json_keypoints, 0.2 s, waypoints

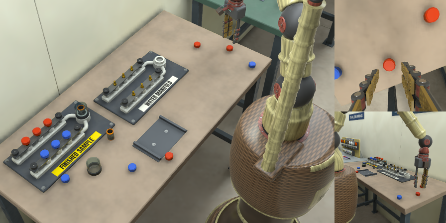R 516 -337 962, 0 0 -100, 96 -26 -1, 45. Base. Camera -358 1042 2297, 44 -48 -76, -74 -67 0
{"arm": {"points": [516.7, -337.6, 1081.6, 485.0, -328.6, 961.8, 547.4, -345.6, 961.5]}, "base": [0.0, 0.0, 0.000]}

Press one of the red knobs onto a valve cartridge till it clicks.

{"arm": {"points": [516.5, -335.7, 1081.8, 484.8, -326.6, 962.0, 547.2, -343.6, 961.6]}}
